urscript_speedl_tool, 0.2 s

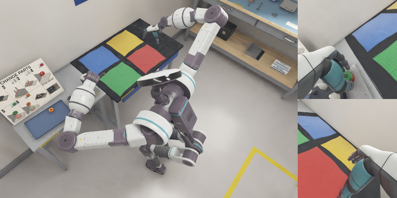R 97 1200 1405, 0 100 0, -87 0 49, 119, tips 21 -14 152, 30 130 154, 6 130 155. L -392 1292 929, -2 100 0, 73 1 -68, 40, tips 22 -28 153, 30 -88 155, 6 -88 154. Base. Camera 2158, 6 84 54, 100 -7 0

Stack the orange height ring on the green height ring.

speedl(in_tool([0.000, 0.000, 0.000, 0.00, 0.00, 0.00]), a=5) # right
rq_move(0) # right
set_thumb([0.000, 0.000, 0.000]) # right
set_index([0.000, 0.000, 0.000]) # right
set_middle([0.000, 0.000, 0.000]) # right
speedl(in_tool([0.000, 0.000, -0.025, 0.00, 0.00, 0.00]), a=5) # left
rq_move(170) # left
set_thumb([0.000, 0.000, 0.000]) # left
set_index([0.000, 0.000, 0.000]) # left
set_middle([0.000, 0.000, 0.000]) # left
set_base([0.000, 0.000, 0.00])
